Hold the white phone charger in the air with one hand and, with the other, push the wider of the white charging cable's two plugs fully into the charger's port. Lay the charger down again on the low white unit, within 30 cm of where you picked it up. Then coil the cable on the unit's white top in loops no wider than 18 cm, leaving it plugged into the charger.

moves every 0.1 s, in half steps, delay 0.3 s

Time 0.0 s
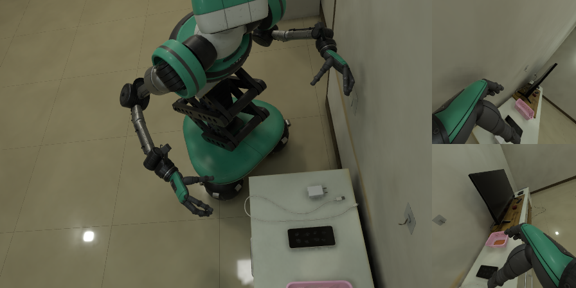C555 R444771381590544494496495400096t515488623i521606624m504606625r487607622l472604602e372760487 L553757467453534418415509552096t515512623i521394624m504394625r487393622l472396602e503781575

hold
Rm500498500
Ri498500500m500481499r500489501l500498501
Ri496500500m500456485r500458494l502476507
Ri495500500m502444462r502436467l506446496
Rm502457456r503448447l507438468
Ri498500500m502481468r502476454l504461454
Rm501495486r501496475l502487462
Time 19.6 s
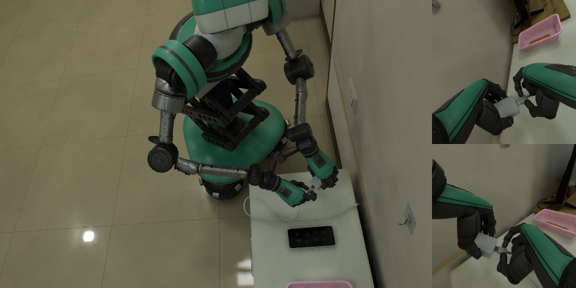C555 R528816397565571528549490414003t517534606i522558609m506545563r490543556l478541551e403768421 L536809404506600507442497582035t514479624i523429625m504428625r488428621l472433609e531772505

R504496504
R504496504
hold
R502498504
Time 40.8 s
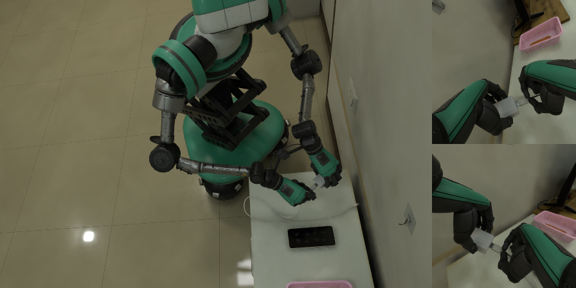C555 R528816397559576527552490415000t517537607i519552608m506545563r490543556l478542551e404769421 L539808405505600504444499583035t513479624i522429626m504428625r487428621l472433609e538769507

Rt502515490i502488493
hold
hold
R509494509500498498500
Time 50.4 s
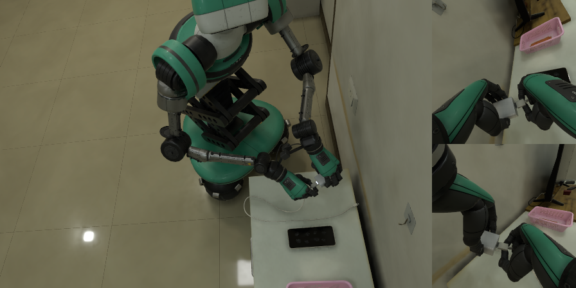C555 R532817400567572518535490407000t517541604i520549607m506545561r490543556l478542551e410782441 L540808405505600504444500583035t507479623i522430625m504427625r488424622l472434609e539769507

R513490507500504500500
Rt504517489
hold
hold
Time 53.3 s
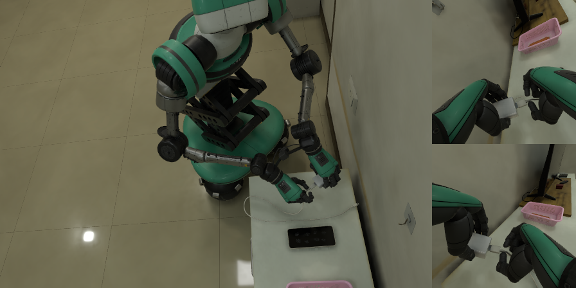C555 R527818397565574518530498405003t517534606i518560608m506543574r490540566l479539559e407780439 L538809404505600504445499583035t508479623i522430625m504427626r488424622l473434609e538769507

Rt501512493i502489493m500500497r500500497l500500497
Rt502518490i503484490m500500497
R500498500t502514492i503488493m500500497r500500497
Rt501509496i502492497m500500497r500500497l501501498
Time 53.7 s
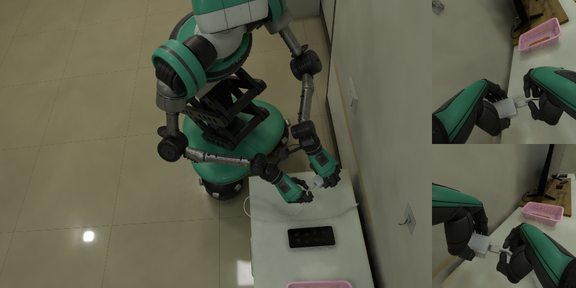C555 R527818397565574518530498405001t518534606i519557607m506544574r490540566l479539559e407780439 L538809404505600504445499583035t507479623i522430625m504427626r488424622l474434609e538769507

Rt501508497i501494498m500500497l501501498
Rt500507497i501494498m500500497r500500497l500501498
Rt501506497i501495498m500500497r500500497l500500498
Rt500504498i500497499m500500497l500500498 Lt505455480l500501500
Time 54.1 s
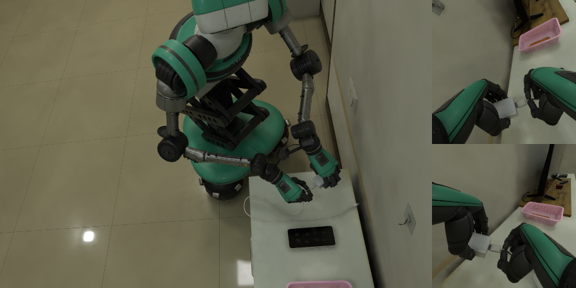C555 R527818397565574518530498405000t518538605i519552605m507544570r490540562l479540556e407781439 L538809404505600504444499583035t507479623i522430625m504427626r488424622l474435609e538769507

Rt500503499i500498500m500500497r500501497l500501498
Rt500502499m500501498r500501499
R502498502i500499500m500501500r499502500
R507496505t500502499m500500503r500501502l500499502
R511496507m500499504r500500503l500499503
R513494509t501502500m500499504r500499503l501499503
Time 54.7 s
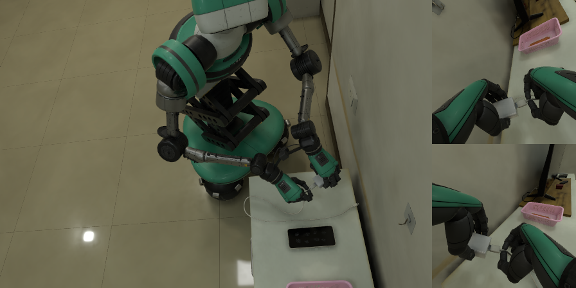C555 R527818397565574518530498405000t517537606i519553607m507544564r490541558l478541552e407780439 L538809404505600504444499583035t507479623i522430625m504427626r488424622l474434609e538769507

R515494508t501501500i500499500m500500503r500499503l501499503
R515492508m500500503
R515494508r500500502
Rm499500502l500500501
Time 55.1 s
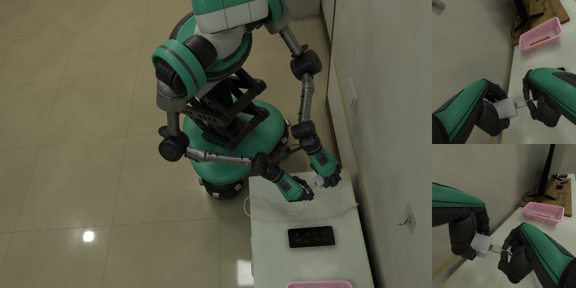C555 R528817398565574518530498405000t516537606i519553607m507543568r490541561l478540555e408781440 L539809405505600504444499583035t506478623i522430625m504427626r488424622l474434609e538769507

R509494505i500499500r500500501l500500501
Rr500500501
Rm500500501l500500501
hold
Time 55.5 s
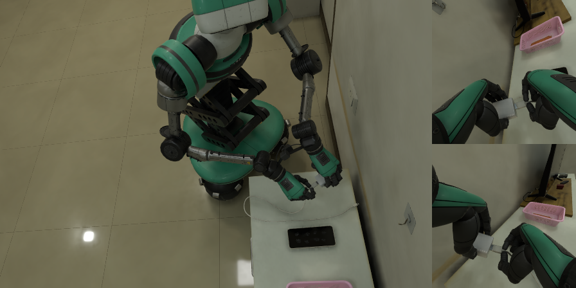C555 R530817399565574518529498404000t516536606i519553607m507543571r490541563l479540557e410782440 L540808405506600504444500583034t504478623i522430625m504426626r488423622l474433609e538769507

R509494505502506500500 Lt510456482l499503499
R509492507504514502500
R509492511506518501500
R511492511506520501500
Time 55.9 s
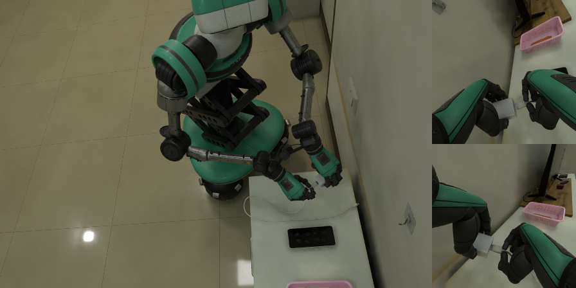C555 R530817399565574518529498404000t516536606i519553607m506543572r490541564l479540558e409782440 L540808405506600504444500583034t504478623i522430625m504426626r488423622l474433609e538769507

R511492511504520502500
R511490511504518502500e527512525 Lt512455481i499525491
R513490511504512502500
hold
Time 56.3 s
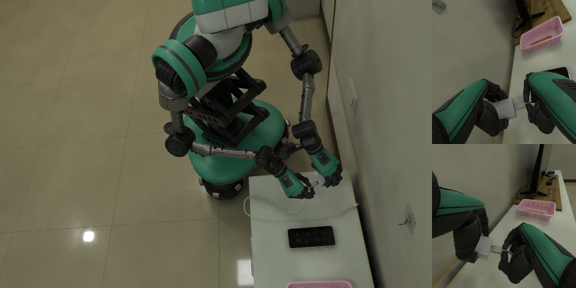C555 R530817400565575512516502401000t515537606i519554608m506543572r490541564l478540558e413784446 L540808405506600504444500583034t503478623i522431625m504427626r488423622l473433609e538769507

R513492509
hold
hold
R513492507 Lt515455481
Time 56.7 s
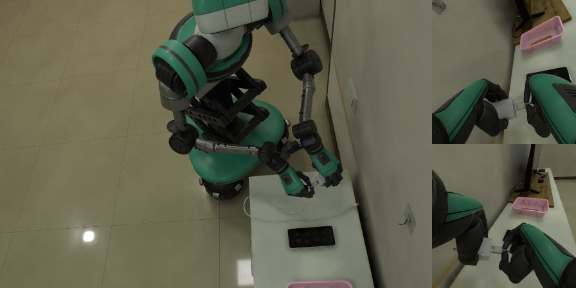C555 R530817400565576509509504400000t515537606i519554608m506543572r490541564l478540558e416786450 L540808405506600504444500583034t502478622i522431625m504427626r488423622l473433609e539769507

hold
R515490508500500498500
R517488510500502498500
R521488512 Lt516454481i498525491r500507498l500503500
R524488514
hold
R519488512502500498500
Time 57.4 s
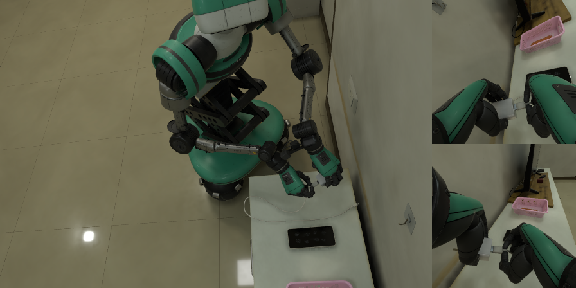C555 R530817401565576508507504400000t514538606i519555608m506543572r490541564l478540558e416786451 L540808405506600504444500583034t503478623i522431625m504427626r488423622l473433609e539769507

hold
R517488510500498498500
hold
R517486510501498494500
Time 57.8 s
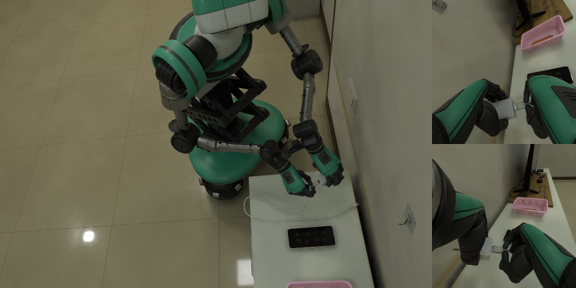C555 R531816401565576508506505400000t514538606i519555608m506543572r490541564l478540558e418786451 L541808405506600505444500583034t502478622i522431625m504426626r487422621l472433609e539769508

R517486512503498492500
R517484512503498490500
R517484512503498490500
R519484512501498490500
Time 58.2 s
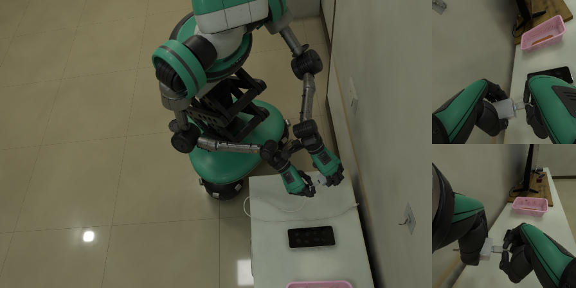C555 R531816401566575508506506400000t514538606i519556608m506543572r490541564l478540558e418786451 L541808405506600505444500583034t502478622i521431625m504426626r487422621l472433609e539769508

hold
R519484512
R519484512502498496500
hold
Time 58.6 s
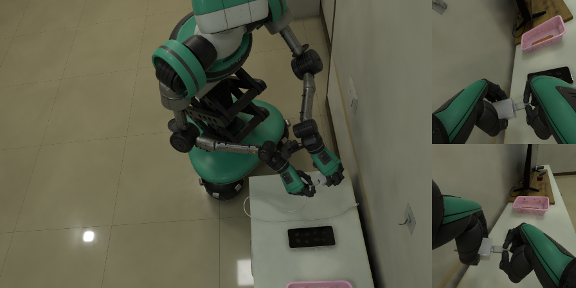C555 R531816401569572509506507400000t514539605i518556608m506543572r490541564l478540558e416786452 L541808405506600505444500583034t501478622i521431625m504426626r487422621l472433609e539769508

hold
R521484512
R524484514
R526482515
R526482515 Lr501507499
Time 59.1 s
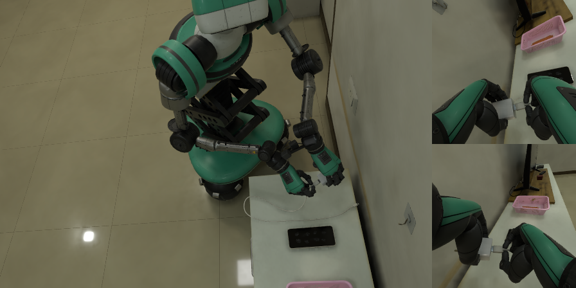C555 R531816402569572510506508400000t514539605i518556608m506543572r490541564l478540558e416786452 L541808405506600504444500583034t501478622i521431625m504426626r487422621l472433609e539769508

hold
hold
hold
R522482514
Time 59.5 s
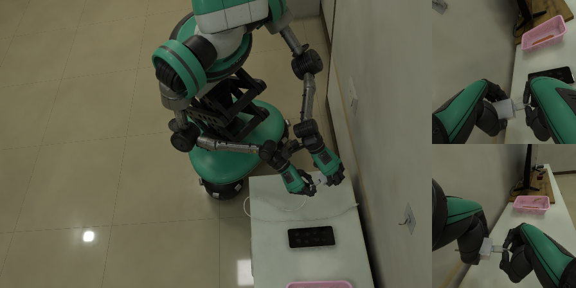C555 R532815402569572510506508400000t514539605i518557609m506543572r490541564l478540558e417787453 L542807405506600505444500583034t500478622i521431625m503426626r487422622l472432609e539769508

hold
R520480516
hold
R520480514
R520480514
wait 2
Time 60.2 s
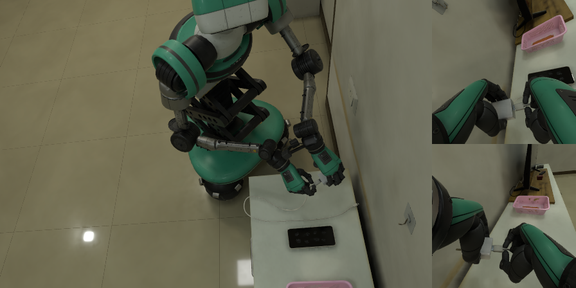C555 R532815403569572510506508400000t514539605i518559610m506543572r490541564l478540558e417787453 L542807405506600504444500583033t499478622i521431625m503426626r487421622l471432609e539769508

hold
R526482513
R528482515m500500499l500500499
R528484515
R528482515r500500499
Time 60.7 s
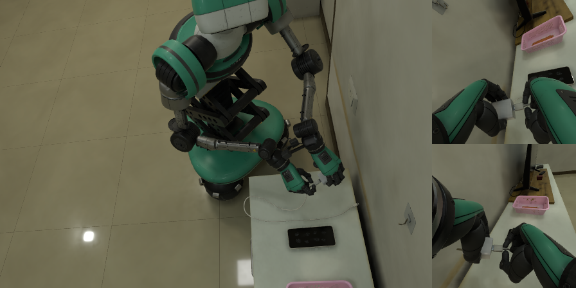C555 R532815403569572510506508400000t514539605i518559610m506543572r490541564l478540558e417787453 L541807405506600504444500583033t499478622i521432625m503426626r487421622l471432609e539769508

Rt503501500i501492497m500500499
Ri502491496m500500498r500500498l501500498
Rt504502500m500500497r500500497
Rm500500497l501501498
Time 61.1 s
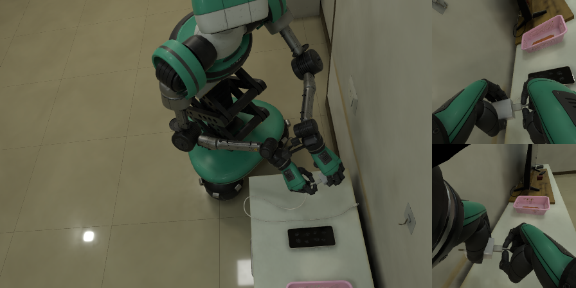C555 R533814403569572509506508400000t514539605i518559610m506543571r490541564l478540557e418787453 L542808405507600504444500583033t499477622i521431625m503426626r487422622l472432609e539769508

R523484512m500500497r500500497l500501498
R515488508r500501498
R507492505t503501500m500500498l500500498
R498496502t503498501i501495497m500500501r500500501l501500500
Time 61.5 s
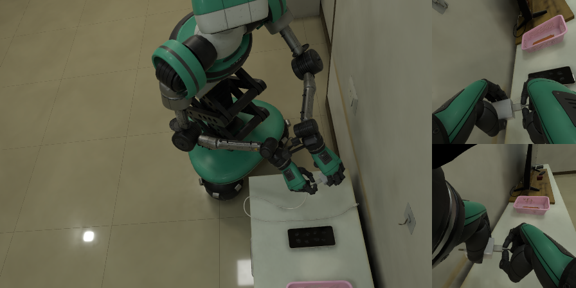C555 R533814403569572509506508400000t515540605i518559610m506543568r490541561l479540555e418787453 L542807405507600504444500583033t499477622i521431625m503426626r487422622l471432609e539769508

R492500501t503496501i501498498m500500505r500499504l500500503
R488502499t502489502i499506498m500500506
R488502497t502487504i499508499m500500505r499500504l500499503e483496492
R487500495t503486504i499509499r500500502l500500502 Ll499501500
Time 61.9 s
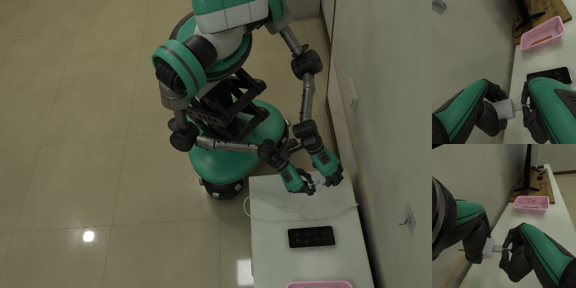C555 R531815403570571510506508400000t515540604i518558609m506543567r490541560l479540554e416787453 L540808405506600504444500583033t500478622i522431625m504427626r487422622l472433609e539769507

R483496494t501494501m500500502r500500502l500500502 Lt513454480i498527490l499497500
R477478490t500499499i500501500r500500502l500500502
R472458483498500502500t500502499i500499500 Lt509453480l500499500
R476446462495494509500i500498500 Lm500514495l500502500
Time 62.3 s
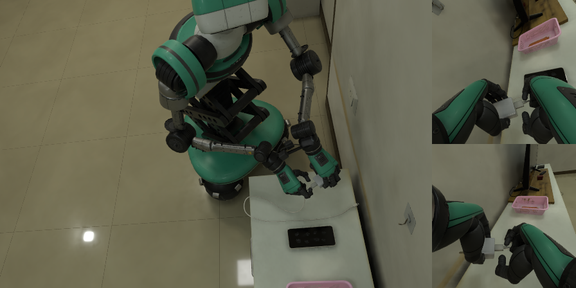C555 R528815402570570510507507401014t517526608i517567608m506543573r490541564l478540558e413786452 L538809404505600504445499583035t507479623i523430626m504427626r488425621l473435609e538769507

R482442442490490515500l501499501 L500502504
R490444427486486520500e505470413 L498518520497506506500t510454480
R496446420484484522500 L496540539494514515500
R498448420484482524500 L494556557490520521500t509454480l501501500
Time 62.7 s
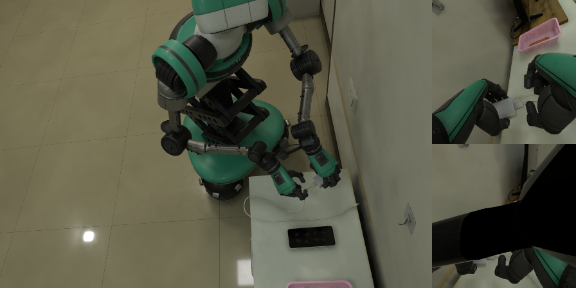C555 R524808398568572510508506401013t517527607i517567608m506543574r490541566l478540559e409784448 L538809404505600504445499583034t505479623i523430626m504427626r488424621l473433609e538769507

R498452422486484524500 L493566565488524523500e524526596
R499460436488486519500 L493572569487524526500e524518598
R499470452489490513500 L497576565489522525500t509454480i497526490l501502500
R499482474 L511584545492516519500
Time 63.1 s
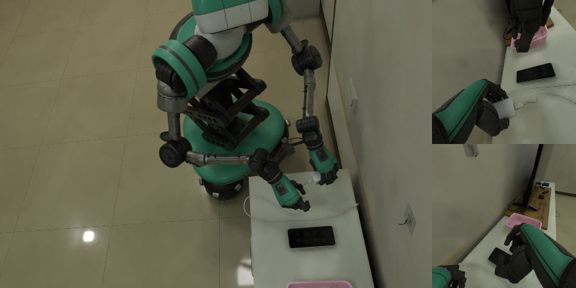C555 R522796380554584509521497402012t518528607i517566607m506543574r490540566l479539560e411777430 L537818413494600499454498589034t504478623i523431626m504427626r488424621l473433609e540774518

R499494492498498502500 L525590524495508511500
L529580509t510455481
L524558503
L514530501
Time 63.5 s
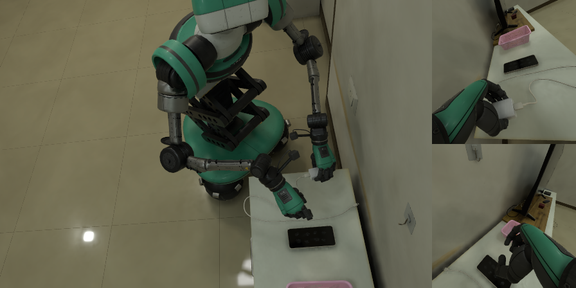C555 R521791371546589507527493404012t518528607i517566607m506543574r490540566l479539560e414772421 L537834424479598494467499594034t502478622i522431625m504427626r488423621l474433609e544776534

hold
hold
hold
hold
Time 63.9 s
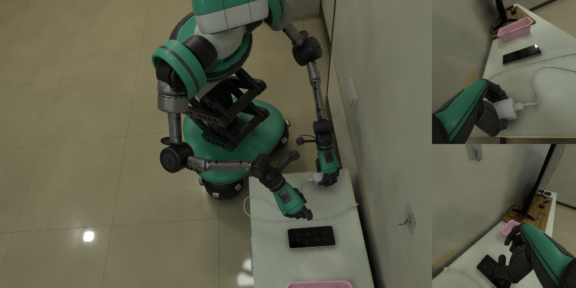C555 R521791371546589507527493404012t518528607i517566607m506543574r490540566l479539560e414772421 L541845425477597494467499594034t501478622i522431625m504427626r488423621l474434609e543777533

hold
L500502500
L500506500
L498508500
L498508500
L500508500t510455481r501506499
L500508500
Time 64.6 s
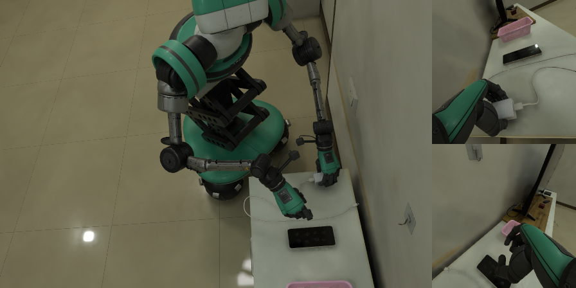C555 R521791371546589507527493404012t518528607i517566607m506543574r490540566l479539560e414772421 L541846425478597493467499594034t501478622i522431625m504427626r488423621l474434609e543777533

L500508500
L498508500
L500508500
L500498500
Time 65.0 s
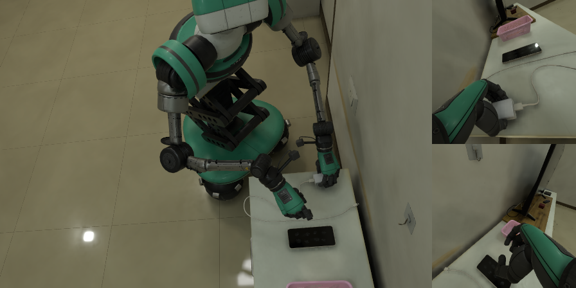C555 R521791371546589507527493404012t518528607i517566607m506543574r490540566l479539560e414772421 L541848425478597494467499594033t500478622i522432625m504427626r488423621l474433609e542777533

hold
hold
Lt513456482i498524491r500506499l499503499
hold
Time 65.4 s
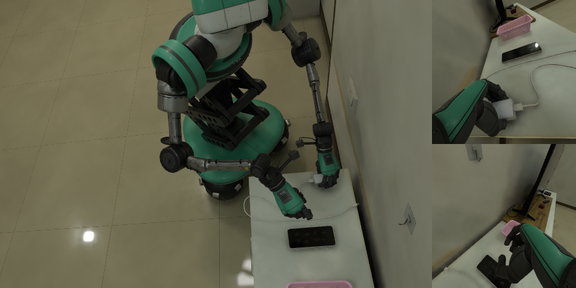C555 R521791371546589507527493404012t518528607i517566607m506543574r490540566l479539560e414772421 L541849424478597493467499594033t499478622i522432625m504427626r489422621l474433609e542777532

hold
Lt508467490i498517495m500511497r500504500l499502500
Lt502490499i499505499m500503500r500501500l500501500
Lt500501500i500499500m500499500r500499500l500499500
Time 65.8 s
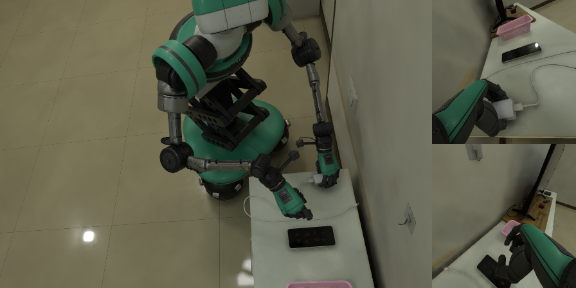C555 R521791371546589507527493404012t518528607i517566607m506543574r490540566l479539560e414772421 L541848425478597494467499594033t500478622i522432625m504427626r489422621l474433609e542778532

Lt500501500m500499500r500498500l500498500
Lt500501500i501498500m500498500r500498500l500497500
Lt500501500i500498500m500498500r500497500l500497500
Lt504506500i500494500m500494500r500494500l500491500
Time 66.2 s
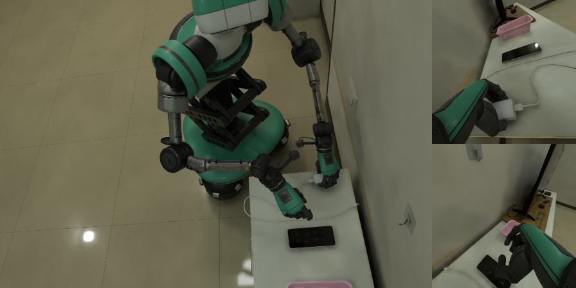C555 R521791371546589507527493404012t518528607i517566607m506543574r490540566l479539560e414772421 L541848424478597493467499594036t499480622i522431625m504426626r489422622l474433609e542777532

Lt510510501i499489500m500489499r500489500l499488500
Lt512509501i499490500r499490500l499487500
Lt510504502i499493500m500496500r499495500
Lt506501501m500501500r499500500
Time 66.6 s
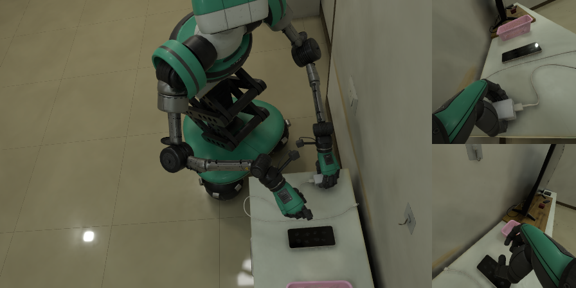C555 R521791371546589507527493404012t518528607i517566607m506543574r490540566l479539560e414772421 L541848425478597493467499594042t500482622i522428625m504423626r489418622l474428609e542777532

Lt504499501m500503500r500503500
Lr500504500
Lr500505500
Lr500505500
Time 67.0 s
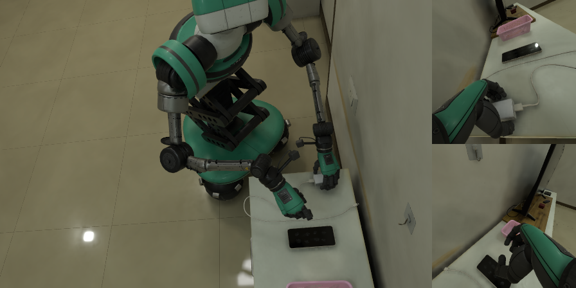C555 R521791371546589507527493404012t518528607i517566607m506543574r490540566l479539560e414772421 L541848425478597493467499594059t512490624i521417626m504415626r488409622l473415609e542777532

hold
hold
R521518510498496502500 L500474500
R543540522496492504500 L498444502
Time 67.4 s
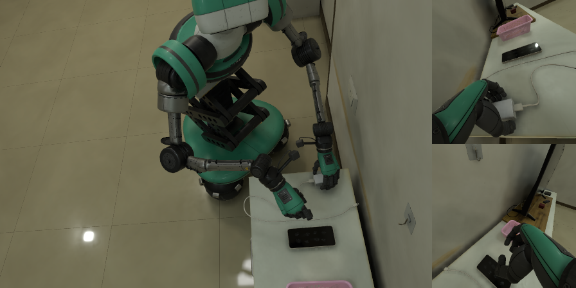C555 R521791371546589507527493404012t518528607i517566607m506543574r490540566l479539560e414772421 L541848425478597493467499594057t515490624i521417626m504417625r488414622l473415609e542777532

R562558532495488507500t500502499i500498499r500500499l500500499 L497422512500496498500
R568564533493488509500t500501499i500499500r500499500 L495414527498490496500
R572568535493488509500t500502499i500498499r500500499 L491416545495482494500
R572570535493488507500t500500501i500500501r500500501 L488422560495474492500
